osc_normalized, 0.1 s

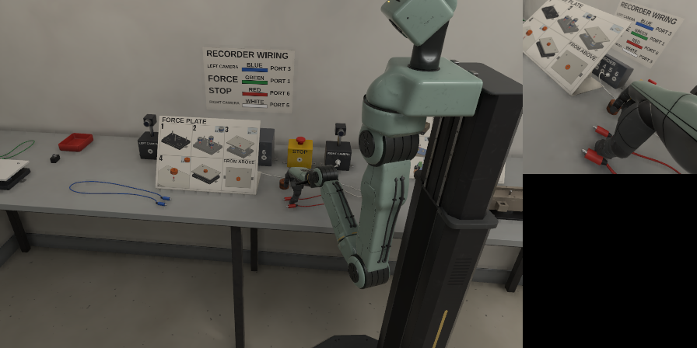R 266 -448 852, 25 -24 -94, 20 -94 30, 44, tips 20 14 149, 19 102 150, 8 53 89, -13 49 80. Base. Camera 414 885 1720, -2 -86 -51, -100 2 0

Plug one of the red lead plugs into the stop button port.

[-0.005, 0.018, -0.019, 0.083, 0.022, -0.002, 0.17, -0.001, -0.002, -0.006, 0.000, 0.000, 0.000, 0.000, 0.000, 0.000, 0.000, 0.000, 0.000, 0.000, 0.000, 0.000]
